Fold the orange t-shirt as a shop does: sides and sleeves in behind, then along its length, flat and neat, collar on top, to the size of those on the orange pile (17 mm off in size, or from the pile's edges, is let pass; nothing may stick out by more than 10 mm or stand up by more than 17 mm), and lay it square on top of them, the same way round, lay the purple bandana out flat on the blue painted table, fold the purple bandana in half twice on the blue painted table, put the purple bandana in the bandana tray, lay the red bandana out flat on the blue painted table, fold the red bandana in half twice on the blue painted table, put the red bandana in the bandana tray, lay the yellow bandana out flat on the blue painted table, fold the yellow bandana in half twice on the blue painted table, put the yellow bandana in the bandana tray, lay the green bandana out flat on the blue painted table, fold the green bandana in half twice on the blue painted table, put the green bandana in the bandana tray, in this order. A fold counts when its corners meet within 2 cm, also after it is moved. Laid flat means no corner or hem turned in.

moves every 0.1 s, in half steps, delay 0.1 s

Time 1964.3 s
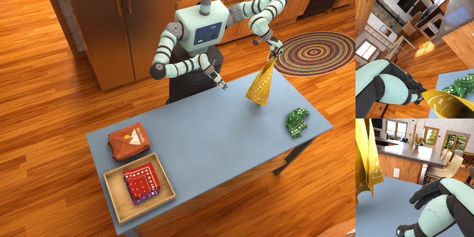C556 R570772496564577501525481405040t512513604i518566605m503565606e471737483 L625712491522597493407523528000t512460604i520459605m504463604e633676564

R517492504505530479500e533606524 L491494493499476504500e454482484
R519492504505530477500e539612535 L491496495500478504500e452484484
R520492501503530477500e544614547 L491496495501478506500e449488482
R523490503503530479500e549606556 L493496493499476506500e451490482
R523492503503528479500e552592562 L493498493499478504500
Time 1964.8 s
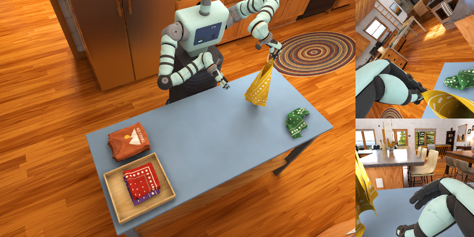C556 R575770495576563485494485401040t512513604i518566605m503566606e480766491 L622711488518598498402518507000t512460604i520459605m504463604e620671561

R523492503503528479500e552576562 L491496495500480504500
R523494503504526481500e552562560 L491498495500480504500
R523492503504524481500e547550557 L493498495500482504500
R521494503502522484500e543540553 L493498495500484504500
R518494502502518486500e538530548 L494498497500486504500
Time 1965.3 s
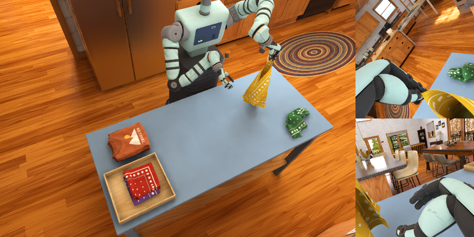C556 R581768494580550468466493406040t512513604i518566605m503566606e495786508 L620711486514599501402514487000t512460604i520459605m504463604e610672555

R514494502502516488500e531522538 L496496499498488502500
R512494502501514490500e526514529 L496496499498490502500
R508496503501508494500e519510522 L496498500e496516486
R504498501501504496500e510508517 L498498502500496500500e510520487
R502496502
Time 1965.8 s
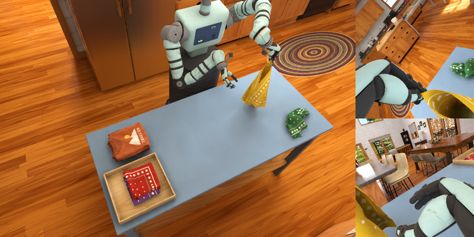C556 R585767494580543458453500412040t512513604i518566605m503566606e503792518 L619711485511599502403511477000t512460604i520459605m504463604e606674552

L500496502
hold
hold
hold
hold
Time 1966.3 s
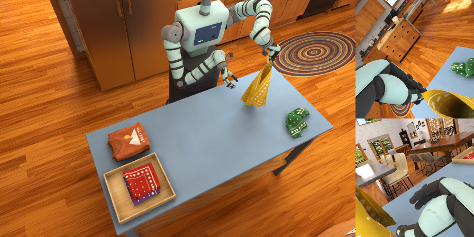C556 R585767494580542457453500412040t512513604i518566605m503566606e504793520 L619711484511599502404511476000t512460604i520459605m504463604e607675551

hold
L500498504
hold
hold
hold
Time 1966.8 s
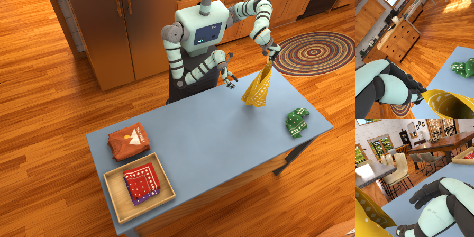C556 R585767494580542457453500412040t512513604i518566605m503566606e504793520 L619712484511599502404511476000t512460604i520459605m504463604e607675551

hold
hold
hold
hold
R503494496t501505500i500495500m500495500
R507488489500498500500m500494500e503496496
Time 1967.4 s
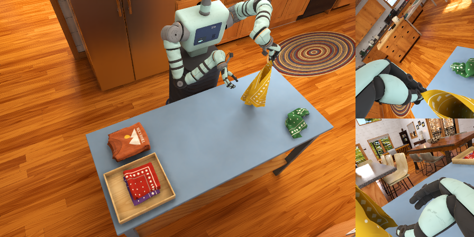C556 R585767494580542457453500412040t512513604i518566605m503565606e504793520 L619711485511599502404511476000t512460604i520459605m504463604e607675551

R513482478500494500500t500505500i500495500e505494493
R518476469498492498500t500504500i500496500m500497500
R522472463498492498500t500504499m500498499
R525472459500490500500t500501500m500499500
R527472458500490500500t500501500i500498500m500498500e504464455
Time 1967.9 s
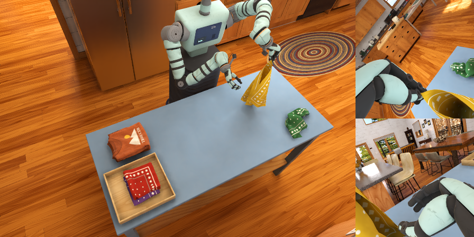C556 R591762486583541462458500409027t513520604i518559605m503559605e506790515 L619712485511599502404511476000t512460604i520459605m504463604e607675551

R526472463498492498500t500504499i500496499m500498499e505464457
R524478469500494498500t500501500i500501500m500500499
R521486475500496500500i500501500m500501500e510484485
R520490483e512492499
R519494490e515496504
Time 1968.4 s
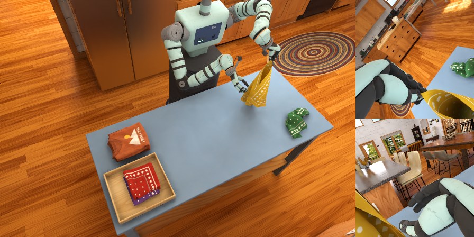C556 R598757476585541467464500407025t513521604i518558605m503558605e508782507 L619712484511599502404511476000t512460604i520459605m504463604e607675551

R519496494e514494500
R522498495e514492496
R522498497
R518498498
R516496498
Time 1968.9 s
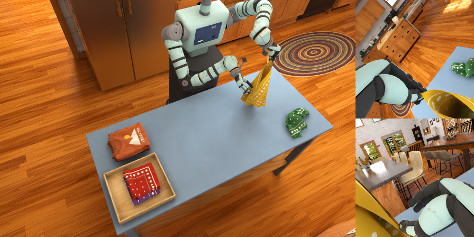C556 R604757474585541467464500407025t513520604i518558605m503559605e513780507 L619712484511599502404511476000t512460604i520459605m504463604e607675551

R516496498
R514498496
R512500497
R509502495
R509502493
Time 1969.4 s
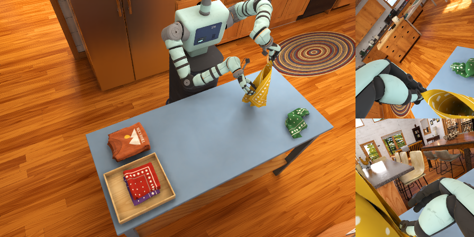C556 R608758472585541467464500407025t513520604i518558605m503559605e516778507 L619711485511599502404511476000t512460604i520459605m504463604e607675551

R511502491
R509502491
R505502493
R503500496
R502498498
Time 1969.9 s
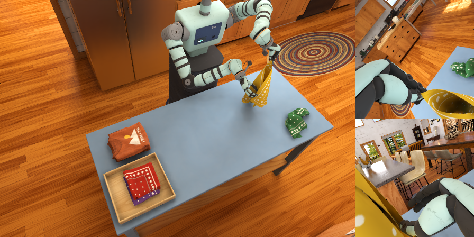C556 R610759469585541467464500407025t513520604i518558605m503559605e517777506 L619712484511599502404511476000t512460604i520459605m504463604e607675551

hold
hold
hold
hold
hold
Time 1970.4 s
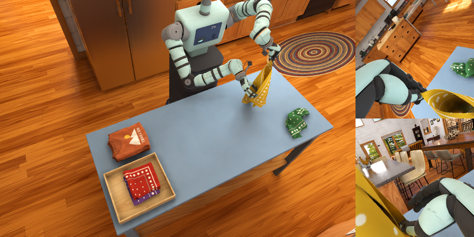C556 R611759469585541467464500407025t513520604i518558605m503559605e517777506 L619711485511599502404511476000t512460604i520459605m504463604e607675551

hold
hold
hold
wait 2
R498500502
R498506502
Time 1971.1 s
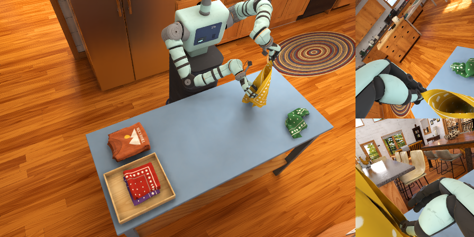C556 R611759469585541467464500407025t513520604i518558605m503559605e517777506 L619711485511599502404511476000t512460604i520459605m504463604e607675551

R500512502e491498493
R500518502500498500500e489500493
R498522500e488506498
R498526500e488506499
R498528500
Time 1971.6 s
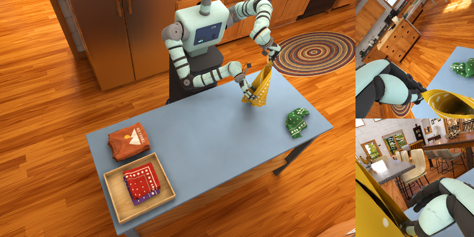C556 R611764469585541468465500406025t513520604i518558605m503559605e515777505 L619712485511599502404511476000t512460604i520459605m504463604e607675551

R498528500
R500528500500498498500
R500528500
R498524500
R498518500
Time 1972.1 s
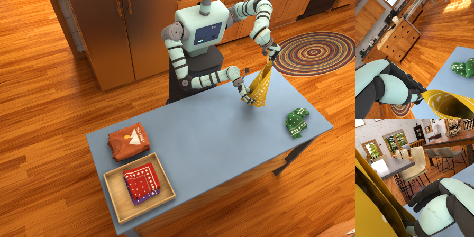C556 R611772468586540468465500406025t513520604i518558605m503559605e512780506 L619711485511599502404511476000t512460604i520459605m504463604e607675551

R498514502
R498508502
hold
hold
hold
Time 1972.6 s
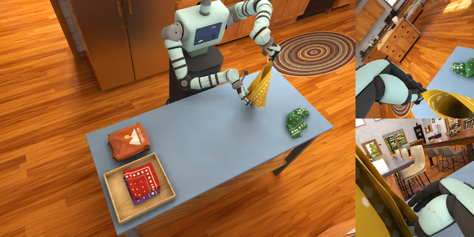C556 R610776468586540468465500406025t513520604i518558605m503559605e511781507 L619711485511599502404511476000t512460604i520459605m504463604e607675551

hold
hold
hold
R493498505e493498495
R485498510e487502496
R483498510
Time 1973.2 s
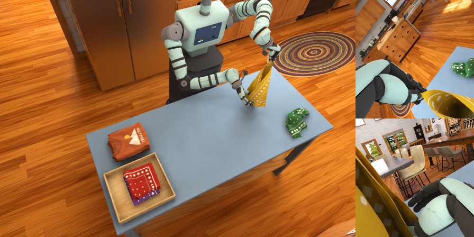C556 R610776468586540468465500406025t513520604i518558605m503559605e510781507 L619712485511599502404511476000t512460604i520459605m504463604e607675551

R485496510500502502500
R491496509
R495498509t500502500i500498500m500497500
R497498508i500499500m500499500
R499496508t500506499i500496499m500498499
